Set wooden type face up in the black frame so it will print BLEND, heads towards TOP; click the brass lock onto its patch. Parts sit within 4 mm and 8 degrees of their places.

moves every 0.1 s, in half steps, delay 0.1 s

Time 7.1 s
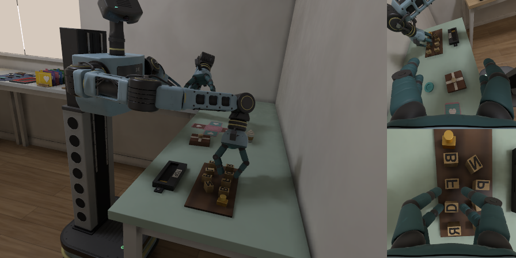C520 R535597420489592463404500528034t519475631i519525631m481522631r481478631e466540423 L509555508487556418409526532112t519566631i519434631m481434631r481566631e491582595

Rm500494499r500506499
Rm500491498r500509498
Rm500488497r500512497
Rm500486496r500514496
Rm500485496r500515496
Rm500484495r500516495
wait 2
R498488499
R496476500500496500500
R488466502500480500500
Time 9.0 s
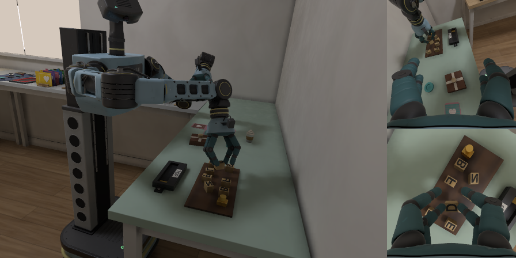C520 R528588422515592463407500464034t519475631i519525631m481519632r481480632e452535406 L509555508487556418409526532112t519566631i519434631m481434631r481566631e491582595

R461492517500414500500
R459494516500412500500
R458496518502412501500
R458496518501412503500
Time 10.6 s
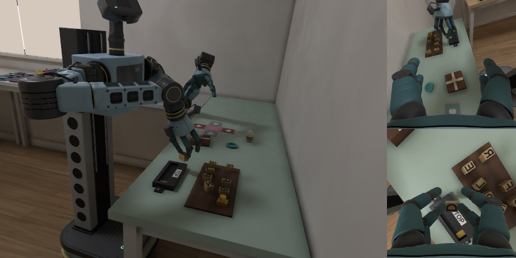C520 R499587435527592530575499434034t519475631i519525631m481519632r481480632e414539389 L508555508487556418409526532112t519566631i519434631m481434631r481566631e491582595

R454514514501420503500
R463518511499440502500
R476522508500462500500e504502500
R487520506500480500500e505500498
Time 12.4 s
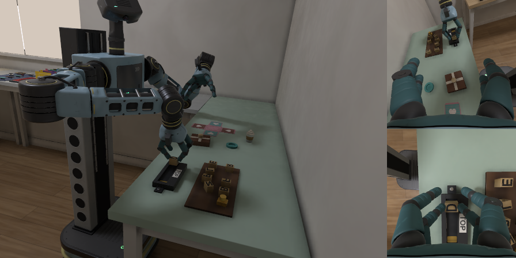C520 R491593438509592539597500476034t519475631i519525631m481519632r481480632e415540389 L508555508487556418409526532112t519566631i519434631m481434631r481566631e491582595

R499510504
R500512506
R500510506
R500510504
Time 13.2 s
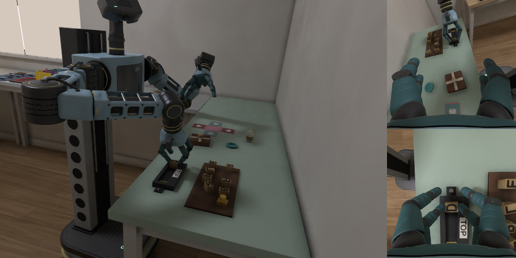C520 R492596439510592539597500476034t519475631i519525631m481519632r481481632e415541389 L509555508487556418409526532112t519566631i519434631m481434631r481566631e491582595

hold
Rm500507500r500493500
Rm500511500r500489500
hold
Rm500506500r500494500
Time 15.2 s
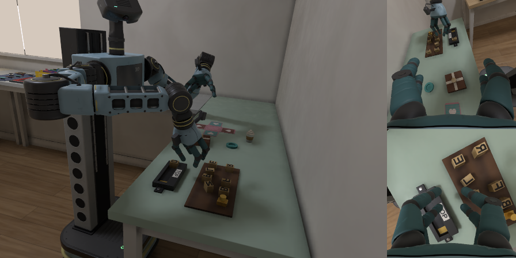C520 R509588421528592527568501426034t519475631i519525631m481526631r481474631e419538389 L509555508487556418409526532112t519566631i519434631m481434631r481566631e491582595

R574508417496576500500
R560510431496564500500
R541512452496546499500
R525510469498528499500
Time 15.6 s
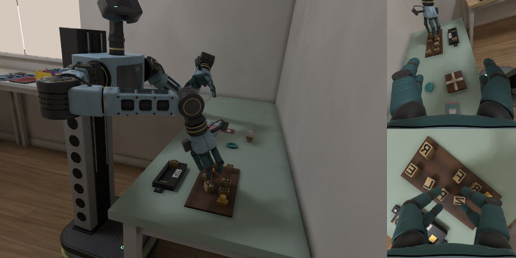C520 R519590409534593515538501408034t519475631i519525631m481526631r481475631e424538390 L509555508487556418409526532112t519566631i519434631m481434631r481566631e491582595

R512508485498514499500
hold
hold
hold
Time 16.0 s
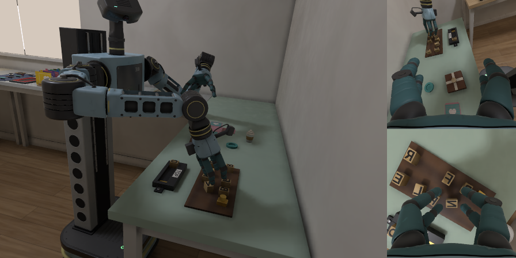C520 R522591406535593511530500404034t519475631i519525631m481526631r481475631e426539391 L509555508487556418409526532112t519566631i519434631m481434631r481566631e491582595

hold
R498500499501502496500m500499500
R498502499502502494500
R498504499502500490500
R496506500503500488500
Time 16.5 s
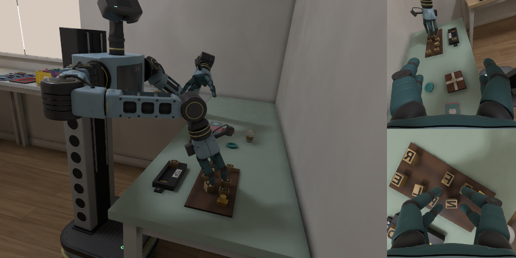C520 R522592406537592511529500404034t519475631i519525631m481525631r481475631e425539391 L509555508487556418409526532112t519566631i519434631m481434631r481566631e491582595

R496506500503500486500
R496506500
R497514501502500494500
R497520501501500496500
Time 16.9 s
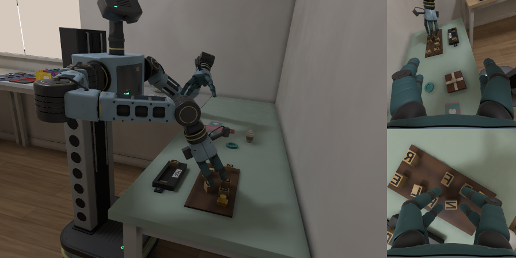C520 R522593406543589513529500404034t519475631i519525631m481525631r481475631e422540390 L508555508487556418409526532112t519566631i519434631m481434631r481566631e491582595

R499522502
R499518502
hold
hold
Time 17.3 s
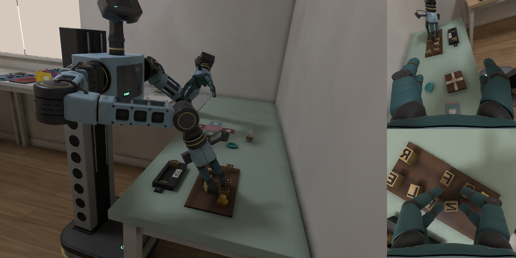C520 R522596406544589513529500404034t519475631i519525631m481525631r481475631e421541390 L509555508487556418409526532112t519566631i519434631m481434631r481566631e491582595

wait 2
Rm500492500r500507500
Rr500509500
R497498501
Rm500495500r500506500
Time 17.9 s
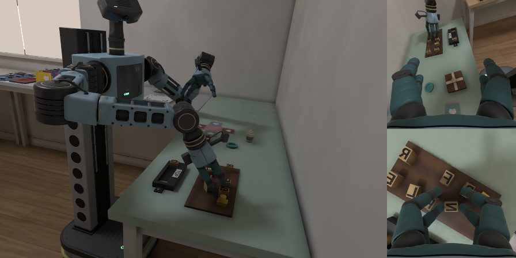C520 R522597406544589513529500404034t519475631i519525631m481520631r481479631e421541390 L508555508487556418409526532112t519566631i519434631m481434631r481566631e491582595

Rm500492499r500510499
Rm500489498r500513497
Rm500486496r500515496
Rm500484495r500516495
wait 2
R499490502
R499478502
R499464502
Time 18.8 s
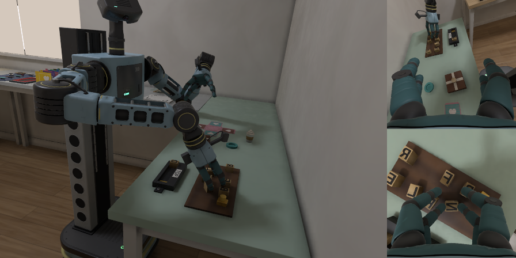C520 R522596406544589513529500404034t519475631i519525631m481520632r481481632e421541390 L509555508487556418409526532112t519566631i519434631m481434631r481566631e491582595

R497456503500504500500
R491458507500518500500
R481464514500536500500
R472472521500558500500
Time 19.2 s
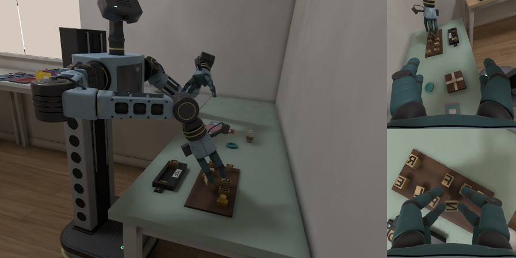C520 R521590406545589511524500403034t519475631i519525631m481520632r481481632e421540390 L509555508487556418409526532112t519566631i519434631m481434631r481566631e491582595

R464480526500572500500e486484499
R461486528500580500500
R458490529500584500500
R458492529501586498500
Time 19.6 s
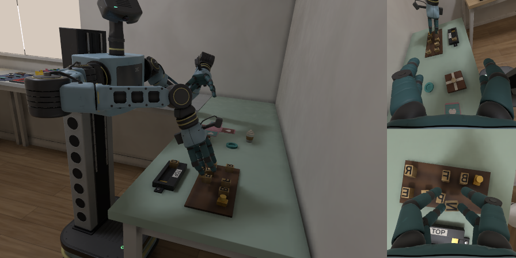C520 R516586410545589493484500401034t519475631i519525631m481520632r481481632e418537389 L508555508487556418409526532112t519566631i519434631m481434631r481566631e491582595

R458494531501586498500
R458494531501586498500
R456496530500586500500
R455498532500586500500
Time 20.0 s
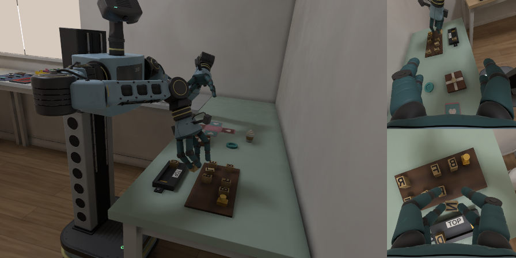C520 R509586414537589473440500420034t519475631i519525631m481520632r481481632e421536390 L508555508487556418409526532112t519566631i519434631m481434631r481566631e491582595

R453500533500586500500
R453502533500586500500e560492522
R452504535499586502500e558494521
R452506535499586502500e559490525
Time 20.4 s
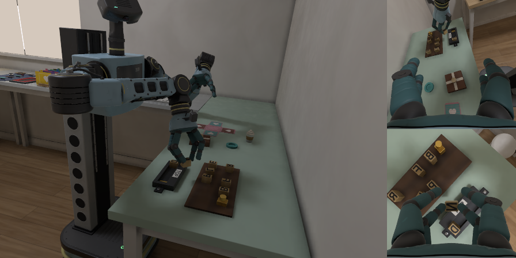C520 R500586419518589457407501463034t519475631i519525631m481520632r481481632e432535393 L509555508487556418409526532112t519566631i519434631m481434631r481566631e491582595

R451508537501584503500e551480524
R452512535502582501500e545470527
R455514532502578501500e537458526
R466520525500560500500e529468520
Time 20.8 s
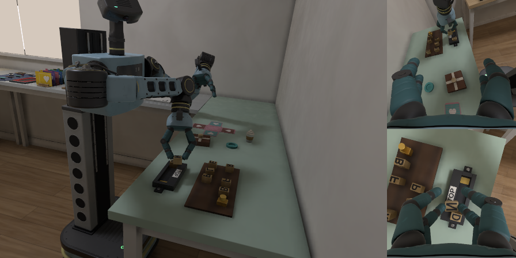C520 R493587424500589454400501503034t519475631i519525631m481520632r481481632e437533396 L509555508487556418409526532112t519566631i519434631m481434631r481566631e491582595

R478524517500538500500e523478518
R488524508500520500500e512488509
R492518503e508490507
R496510500e503494503
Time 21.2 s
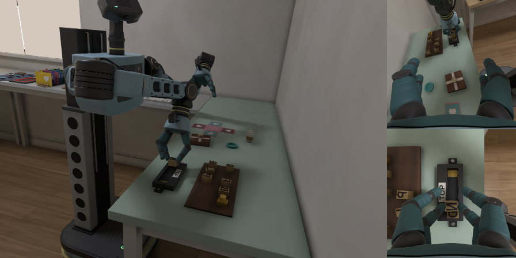C520 R489592427489589455403501525034t519475631i519525631m481520632r481481632e441528399 L509555508487556418409526532112t519566631i519434631m481434631r481566631e491582595

Re503496503
hold
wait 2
R498500499501498503500
R496500499
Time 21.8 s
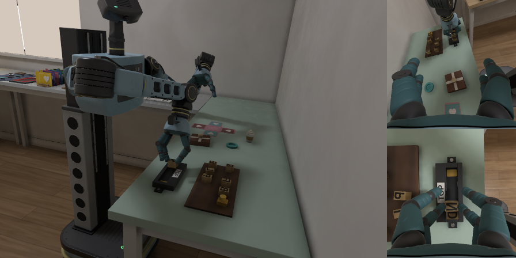C520 R489592427489589455403501525034t519475631i519525631m481520632r481481632e441527399 L509555508487556418409526532112t519566631i519434631m481434631r481566631e491582595

R496502499501498503500
R496506499
R497510501
R499512504
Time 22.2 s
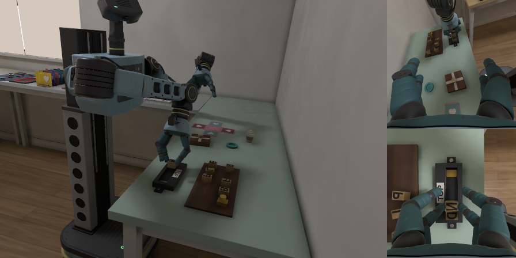C520 R489593427488589456403499524034t519475631i519525631m481520632r481481632e441528399 L509555508487556418409526532112t519566631i519434631m481434631r481566631e491582595

R500512506
R500512504
hold
R497504501
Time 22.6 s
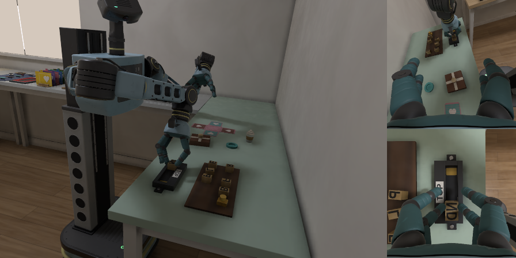C520 R489595427488589456403499524034t519475631i519525631m481520632r481481632e442529399 L509555508487556418409526532112t519566631i519434631m481434631r481566631e491582595

hold
hold
hold
Rm500506500r500495500
Rm500510500r500491500
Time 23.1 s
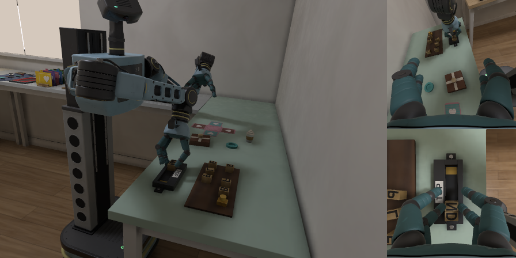C520 R489596427488589456403499524034t519475631i519525631m481520632r481481632e442529399 L509555508487556418409526532112t519566631i519434631m481434631r481566631e491582595

Rm500510500r500489500
Rr500493499
Rm500500499r500499499
Rm500497499r500503499
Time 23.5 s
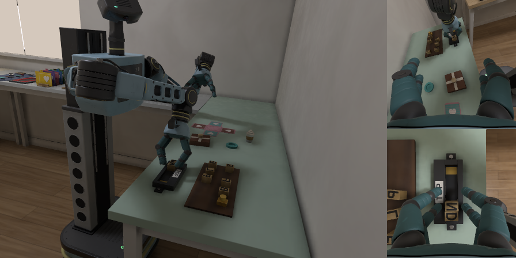C520 R489596427488589456403499524034t519475631i519525631m481529632r481471632e442529399 L509555508487556418409526532112t519566631i519434631m481434631r481566631e491582595

hold
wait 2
R500486500
R502474501
R517464505502500501500
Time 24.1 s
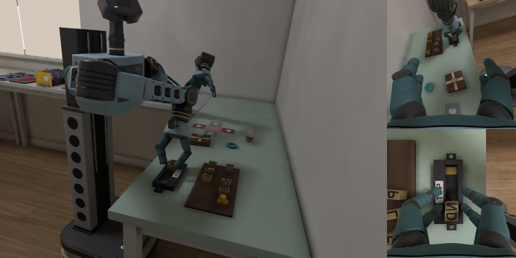C520 R489595427488589456403499524034t519475631i519525631m481526632r481474632e442528399 L509555508487556418409526532112t519566631i519434631m481434631r481566631e491582595

R537462510503500499500
R568468518505500498500
R597476526508500497500
R617488529509500495500
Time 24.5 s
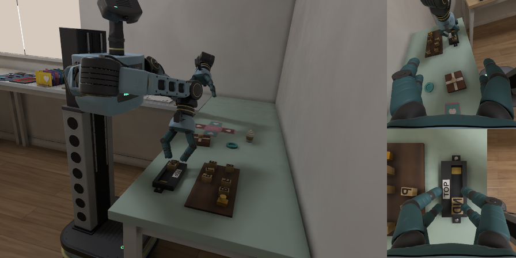C520 R496589429488590458403499524034t519475631i519525631m481526632r481474632e447526403 L508555508487556418409526532112t519566631i519434631m481434631r481566631e491582595

R626498530509500495500
R613506530509500495500
R594512524
R564514517504498495500
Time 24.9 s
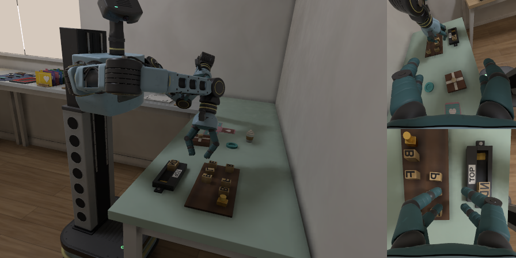C520 R516589434489592462403499525034t519475631i519525631m481526632r481474632e459528414 L509555508487556418409526532112t519566631i519434631m481434631r481566631e491582595

R539514509
hold
hold
R500502500501500498500
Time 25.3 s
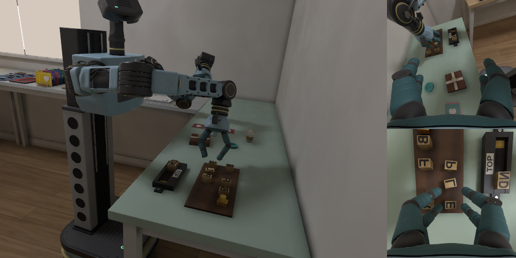C520 R523591436490593464403500524034t519475631i519525631m481526632r481474632e462529417 L509555508487556418409526532112t519566631i519434631m481434631r481566631e491582595

hold
hold
hold
R497508501m500499500r500501500
R497516501502500501500
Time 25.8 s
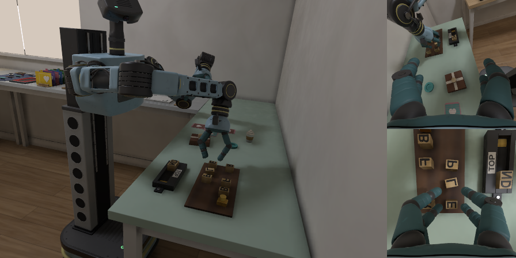C520 R523591436491593464403500524034t519475631i519525631m481526632r481474632e462530417 L509555508487556418409526532112t519566631i519434631m481434631r481566631e491582595

R497524501
R498526499
R498524499
R498518499
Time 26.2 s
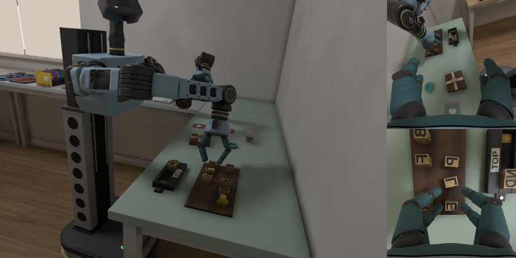C520 R523595436491593465403500524034t519475631i519525631m481526632r481475631e462531417 L509555508487556418409526532112t519566631i519434631m481434631r481566631e491582595

hold
hold
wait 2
Rm500491500r500508500
hold
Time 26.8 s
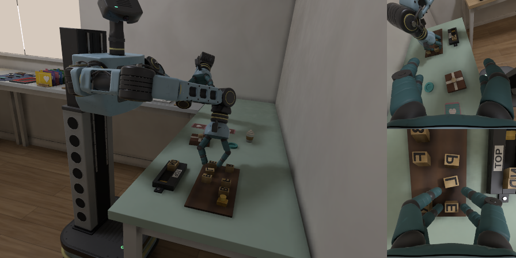C520 R523597436491593465403500524034t519475631i519525631m481526632r481475631e462532417 L509555508487556418409526532112t519566631i519434631m481434631r481566631e491582595

hold
Rm500494499r500506499
Rm500491498r500510498
Rm500488496r500513496
Rm500487495r500516495
Rm500485495
Rm500484494
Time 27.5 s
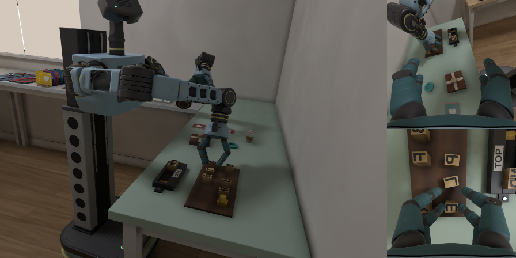C520 R523597436491593465403500524034t519475631i519525631m481520632r481481632e462532417 L509555508487556418409526532112t519566631i519434631m481434631r481566631e491582595

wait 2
R497488501
R496476500
R483462495
R467454487
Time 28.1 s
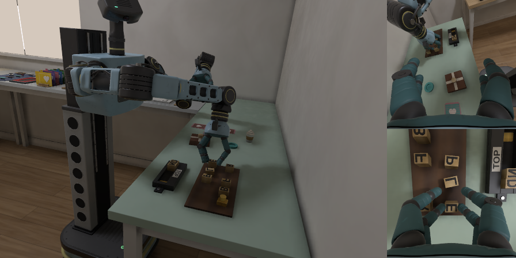C520 R523595436491593465403500524034t519475631i519525631m481519632r481480632e462532417 L509555508487556418409526532112t519566631i519434631m481434631r481566631e491582595

R443456475e459468458
R423462467e444470446
R407474463e431480436
R401482461
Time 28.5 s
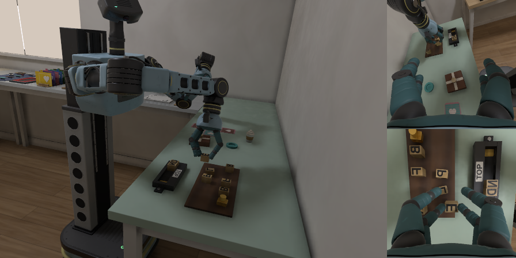C520 R512588431492593464403500524034t519475631i519525631m481519632r481480632e453526408 L509555508487556418409526532112t519566631i519434631m481434631r481566631e491582595

R398492459
R398498459
R401508461499500502500
R411516465
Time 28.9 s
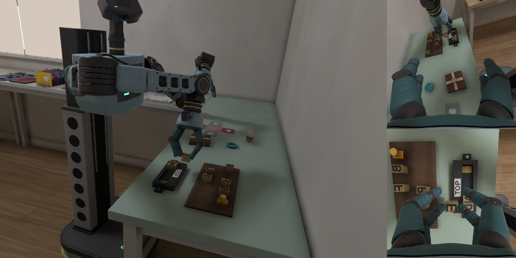C520 R496587425492593464403501524034t519475631i519525631m481519632r481480632e439527398 L509555508487556418409526532112t519566631i519434631m481434631r481566631e491582595

R433524473
R459528484
R480526492
R493520497
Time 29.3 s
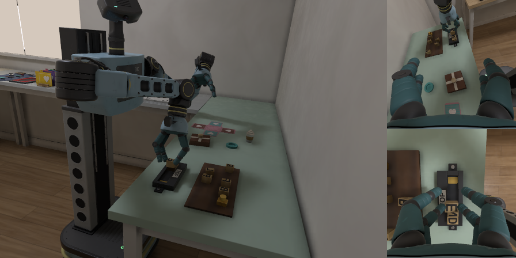C520 R487590421492593464403500524034t519475631i519525631m481519632r481480632e433529394 L508555508487556418409526532112t519566631i519434631m481434631r481566631e491582595

hold
hold
hold
hold
R497500501
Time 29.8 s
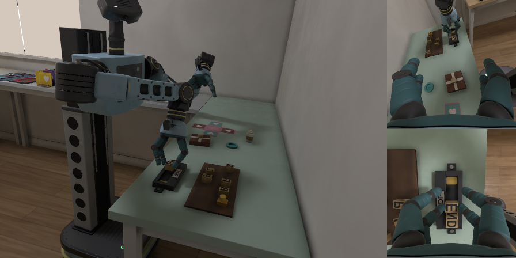C520 R487592421491593464403500524034t519475631i519525631m481519632r481480632e432530394 L509555508487556418409526532112t519566631i519434631m481434631r481566631e491582595

R497502503
R497506503501500498500
R497508503
R499510504
R500510506
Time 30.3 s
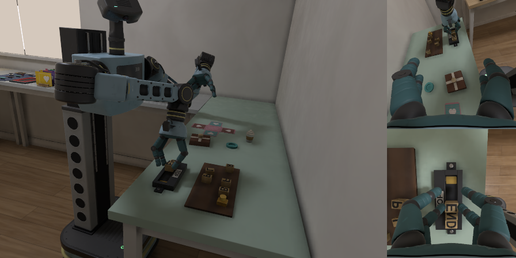C520 R487594421492593464403500524034t519475631i519525631m481519632r481480632e432530394 L509555508487556418409526532112t519566631i519434631m481434631r481566631e491582595

R500510506
R500510504
R499508504
hold
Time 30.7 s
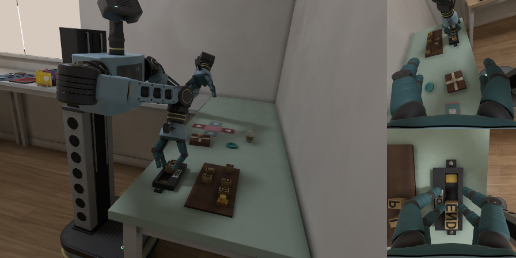C520 R487595422492593464403500524034t519475631i519525631m481519632r481480632e433531394 L509555508487556418409526532112t519566631i519434631m481434631r481566631e491582595

hold
hold
Rm500507500r500495500
Rm500510500r500491500
Rr500490500
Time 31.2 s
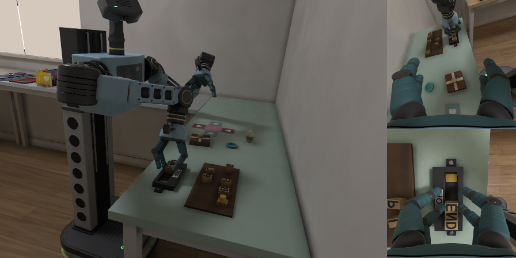C520 R487596422492593464403500524034t519475631i519525631m481520632r481480632e433531394 L509555508487556418409526532112t519566631i519434631m481434631r481566631e491582595

Rm500507500
Rm500500499r500499499
Rm500498499r500503499
Rm500497499
Rm500498500
hold
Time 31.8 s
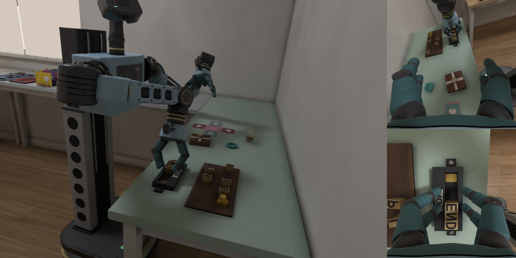C520 R487596422492593464403500524034t519475631i519525631m481527631r481474631e433531394 L509555508487556418409526532112t519566631i519434631m481434631r481566631e491582595

hold
R498486499
R502474501
R516464502498496499500
R536460501498494499500
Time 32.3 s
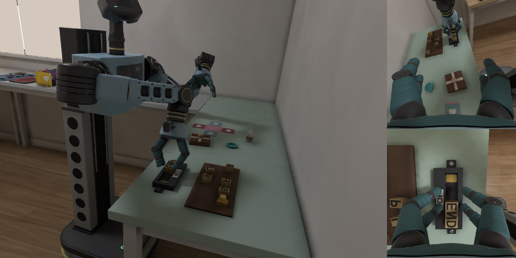C520 R487594422492593464403500524034t519475631i519525631m481526631r481474631e433530394 L509555508487556418409526532112t519566631i519434631m481434631r481566631e491582595

R568466503500488500500e547478527
R595476503500484500500
R614486504500482500500
R621496503498480499500
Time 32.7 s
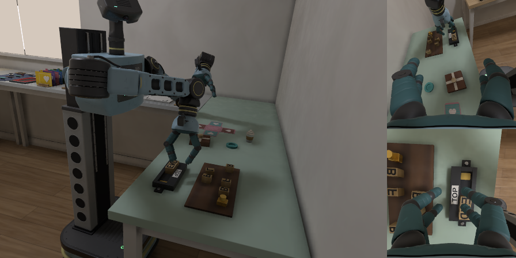C520 R501589422494593464401500516034t519475631i519525631m481526631r481474631e442527399 L509555508487556418409526532112t519566631i519434631m481434631r481566631e491582595

R610504505498482499500
R593510505499484497500
R563512504499488497500
R538512502
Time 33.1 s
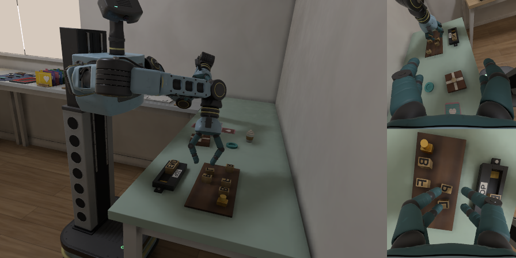C520 R518590423497593463400499507034t519475631i519525631m481526631r481474631e452528407 L509555508487556418409526532112t519566631i519434631m481434631r481566631e491582595

R519508501
hold
hold
hold
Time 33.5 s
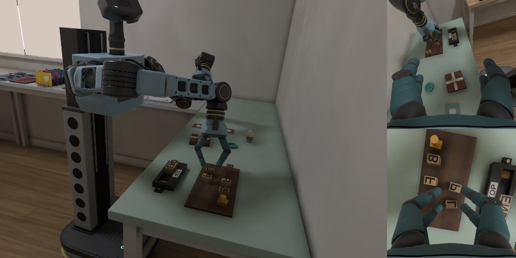C520 R520591423498593463400500506034t519475631i519525631m481526631r481474631e454529408 L509555508487556418409526532112t519566631i519434631m481434631r481566631e491582595

hold
R498510499502498501500m500499500r500501500
R496518499
R496526499
R498528499
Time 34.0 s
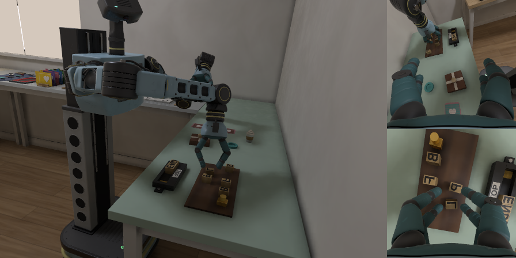C520 R520593423498593463400500505034t519475631i519525631m481525631r481475631e454529408 L509555508487556418409526532112t519566631i519434631m481434631r481566631e491582595

R498524499
R498518499
hold
R497504501
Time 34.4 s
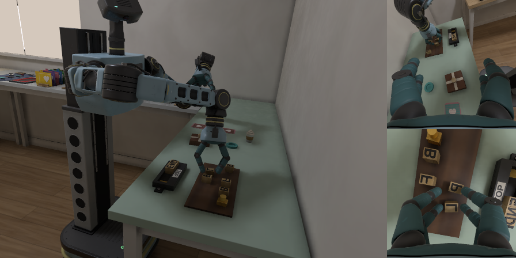C520 R520597423498593464400500505034t519475631i519525631m481525631r481475631e454531408 L509555508487556418409526532112t519566631i519434631m481434631r481566631e491582595

hold
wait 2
Rm500492500r500508500
hold
Rm500493500r500507500
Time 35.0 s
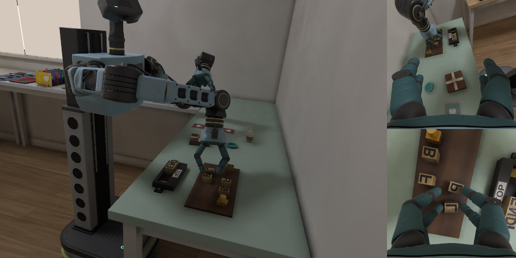C520 R520597423498593464400500505034t519475631i519525631m481524631r481476631e454531408 L509555508487556418409526532112t519566631i519434631m481434631r481566631e491582595

Rm500494500r500506500
Rm500491499r500509499
Rm500488497r500512497
Rm500485496r500515495
Rm500484495r500516495
R498500499
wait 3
R498490499
R498478499
